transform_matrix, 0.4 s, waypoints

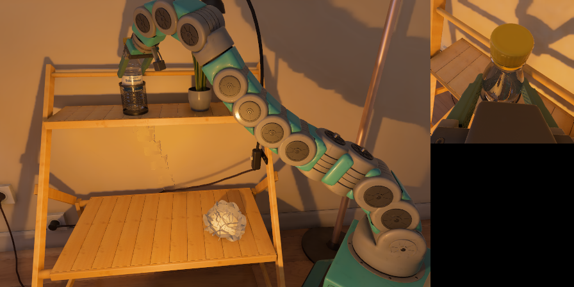R 810 213 487, 75 -13 -65, -18 -98 0, 60. Camera 78 704 632, 57 -71 -42, -78 -63 0
matrix: 0.642 -0.178 0.745 0.810 -0.118 -0.984 -0.134 0.213 0.757 -0.002 -0.653 0.487; gripper: 0.060

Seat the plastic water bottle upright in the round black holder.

matrix: 0.640 -0.177 0.748 0.809 -0.118 -0.984 -0.132 0.213 0.760 -0.004 -0.650 0.477; gripper: 0.050
